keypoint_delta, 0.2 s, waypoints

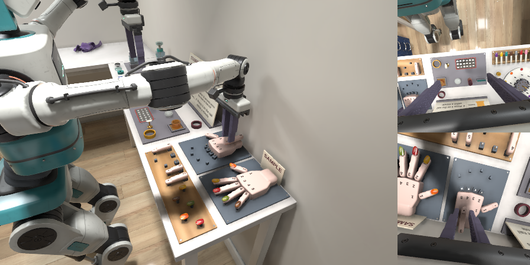R 108 485 640, -1 100 0, -48 -1 88, 28. L -248 287 890, 0 100 0, -46 0 89, 128. Base. Camera 556, 0 59 81, 100 0 0

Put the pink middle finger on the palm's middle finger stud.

R502501503503500499503500499 L500500500 B500500500
